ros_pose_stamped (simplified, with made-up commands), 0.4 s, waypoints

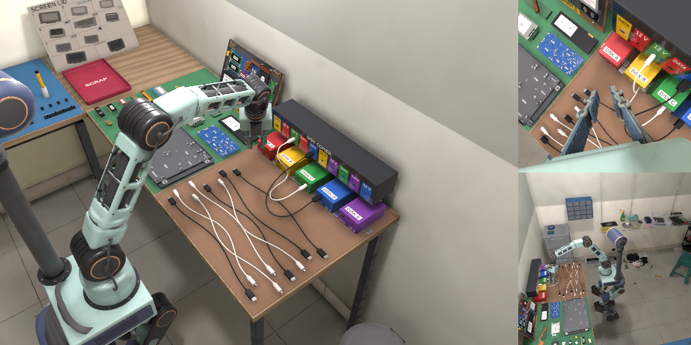R 615 141 151, 20 28 -94, 82 -57 0, 27. Base. Camera -32 -771 1082, 42 59 -69, 80 -59 -1
pose: {position: {x: 0.6155, y: 0.1407, z: 0.1510}, orientation: {x: -0.874, y: -0.454, z: -0.155, w: 0.079}}
gripper: {position: 0.0269}
base: {forward: 0.0000, left: 0.0000, turn_left: 0.000}

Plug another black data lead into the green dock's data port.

pose: {position: {x: 0.5768, y: 0.1794, z: 0.0773}, orientation: {x: -0.734, y: -0.655, z: -0.131, w: 0.119}}
